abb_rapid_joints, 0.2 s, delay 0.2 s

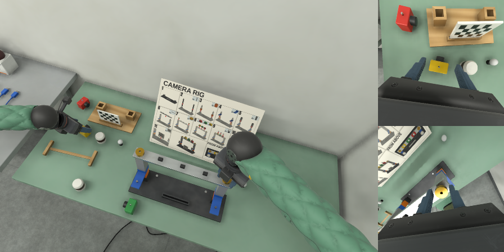R joints 106 73 -112 125 -90 82 -102, 601 -397 238, 0 1 -100, -46 -89 -1, 39. L joints 64 59 -88 119 45 -59 54, 714 238 60, 48 -14 -87, -27 -96 0, 72. Torso joints 727. Base. Camera 271 -312 978, 54 10 -83, 29 -95 8
T_ROB_R: MoveAbsJ [106.4,72.7,-112.0,124.7,-89.7,82.2,-101.6], vmax, fine, tool0;
T_ROB_R: g_MoveTo 39.4;
T_ROB_L: MoveAbsJ [64.3,59.1,-87.6,118.8,44.5,-59.3,54.4], vmax, fine, tool0;
T_ROB_L: g_MoveTo 72.1;
Set_torso [727.3];
Set_base [0.0,0.0,0.0];

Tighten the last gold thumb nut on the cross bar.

T_ROB_R: MoveAbsJ [107.7,72.4,-113.5,124.7,-89.6,81.9,-111.9], vmax, fine, tool0;
T_ROB_L: MoveAbsJ [64.4,59.1,-87.6,118.9,44.6,-59.4,54.4], vmax, fine, tool0;
Set_torso [726.2];
Set_base [0.1,0.0,0.0];
